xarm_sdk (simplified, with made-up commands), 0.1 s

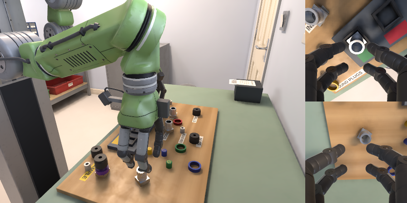R 593 -210 108, 0 0 -100, 2 100 0, 31, tips 18 -24 147, 18 23 147, -18 23 147, -18 -23 147. L 472 135 71, 0 0 -100, -67 -74 0, 32, tips 18 24 147, 18 -24 147, -18 -20 146, -18 20 146. Base. Camera 729 -501 374, -33 85 -40, 94 35 -2
right.set_servo_cartesian([593.4, -209.9, 107.6, -179.9, 0.1, 179.0])
right.set_gripper_position(207)
right.move_thumb(18.4, -23.6, 146.5)
right.move_index(18.4, 23.2, 146.7)
right.move_middle(-18.4, 23.2, 146.7)
right.move_ring(-18.4, -23.2, 146.7)
left.set_servo_cartesian([472.2, 134.6, 71.3, 179.9, 0.0, -41.9])
left.set_gripper_position(213)
left.move_thumb(18.4, 23.5, 147.0)
left.move_index(18.4, -24.1, 146.9)
left.move_middle(-18.4, -20.0, 145.8)
left.move_ring(-18.4, 20.1, 145.6)
base.move(0.0, 0.0, 0.0)

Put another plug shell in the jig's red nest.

right.set_servo_cartesian([593.5, -210.0, 107.4, -179.9, 0.1, 179.0])
right.move_thumb(18.4, -23.7, 146.8)
right.move_index(18.4, 23.1, 146.8)
right.move_middle(-18.4, 23.1, 146.8)
right.move_ring(-18.4, -23.1, 146.8)
left.set_servo_cartesian([495.0, 142.6, 97.7, 179.8, 0.1, -49.9])
left.set_gripper_position(211)
left.move_thumb(18.4, 23.2, 147.0)
left.move_index(18.4, -24.5, 146.9)
left.move_middle(-18.4, -22.5, 146.7)
left.move_ring(-18.4, 22.6, 146.5)
base.move(0.1, 0.1, 0.0)
